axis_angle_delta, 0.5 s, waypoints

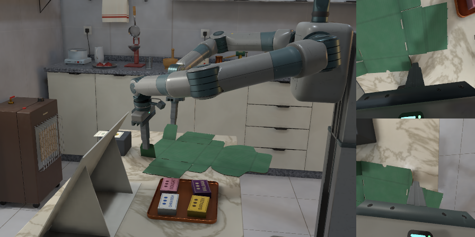R 649 -130 65, 3 16 -99, -17 -97 -16, 0. L 703 181 65, -3 -16 -99, 17 97 -16, 0. Base. Camera 341 1572 595, 16 -95 -28, -99 -17 2

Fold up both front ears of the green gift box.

right position: 1.6 8.5 -4.4; rotation: 0.98 -0.19 0.00 15.5
left position: -1.4 -8.5 -4.3; rotation: -0.99 0.17 -0.01 15.7
base: 0.0 0.0 0.0
